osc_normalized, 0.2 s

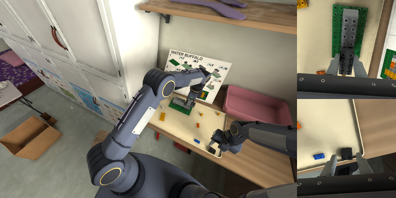R 345 -243 888, 0 1 -100, -31 -95 -1, 47. L 576 -59 914, 0 1 -100, 99 -16 0, 31. Base. Camera 44 26 1519, 58 23 -78, 37 -93 0

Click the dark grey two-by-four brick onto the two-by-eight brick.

[0.000, 0.000, 0.000, 0.000, 0.000, 0.000, 0.15, -0.001, -0.003, -0.025, -0.009, -0.002, -0.007, 0.61, 0.000, 0.000, 0.000]
